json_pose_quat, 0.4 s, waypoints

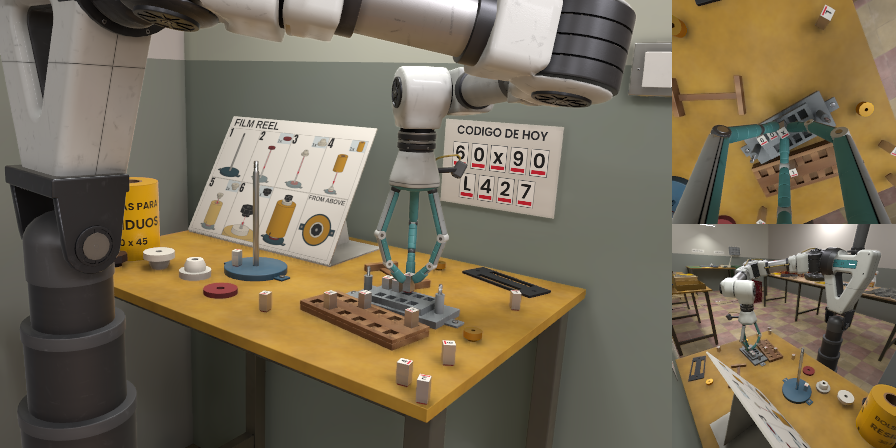R 481 -176 856, 1 0 -100, -83 -56 -1, 15, tips 0 -15 199, 10 6 199, -12 8 199. Base. Camera -329 -737 1162, 73 65 -23, 67 -74 3
{"arm": {"position": [0.481, -0.176, 0.856], "rotation": [0.001, -0.882, 0.472, -0.006], "gripper": 0.015, "thumb": [0.000, -0.015, 0.199], "index": [0.010, 0.006, 0.199], "middle": [-0.012, 0.008, 0.199]}, "base": [0.000, 0.000, 0.000]}

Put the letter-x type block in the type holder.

{"arm": {"position": [0.481, -0.175, 0.852], "rotation": [-0.010, -0.876, 0.483, 0.002], "gripper": 0.000, "thumb": [0.000, -0.013, 0.198], "index": [0.010, 0.006, 0.198], "middle": [-0.010, 0.006, 0.199]}}
